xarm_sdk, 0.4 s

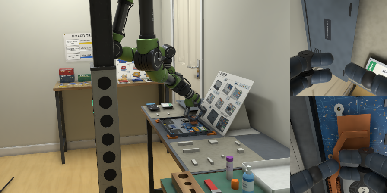R 368 9 823, 14 1 -99, -99 1 -14, 0, tips 0 -8 130, 12 9 130, -12 8 130. L 349 299 971, 55 16 -82, -83 5 -55, 14, tips 0 16 129, 12 -15 131, -12 -15 131. Base. Camera -183 -1628 1327, 16 97 -20, 98 -17 -4
right.set_servo_cartesian([368.3, 8.6, 823.3, -172.2, 0.8, -90.4])
right.set_gripper_position(0)
right.move_thumb(0.0, -8.5, 129.8)
right.move_index(11.5, 8.8, 130.3)
right.move_middle(-11.5, 7.6, 130.4)
left.set_servo_cartesian([348.8, 299.5, 970.9, -146.1, 9.4, -87.2])
left.set_gripper_position(91)
left.move_thumb(0.0, 15.9, 129.1)
left.move_index(11.5, -14.6, 130.9)
left.move_middle(-11.5, -14.7, 130.9)
base.move(0.0, 0.0, 0.0)

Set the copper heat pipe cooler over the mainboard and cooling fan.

right.set_servo_cartesian([367.9, 8.8, 817.0, -172.2, 0.9, -90.4])
right.move_thumb(0.0, -4.4, 127.5)
right.move_index(11.5, 6.2, 129.2)
right.move_middle(-11.5, 3.8, 127.8)
left.set_servo_cartesian([348.5, 299.6, 970.9, -146.1, 9.4, -87.2])
left.move_thumb(0.0, 16.7, 129.5)
left.move_index(11.5, -14.7, 130.9)
left.move_middle(-11.5, -14.8, 130.8)
base.move(0.0, 0.1, 0.0)
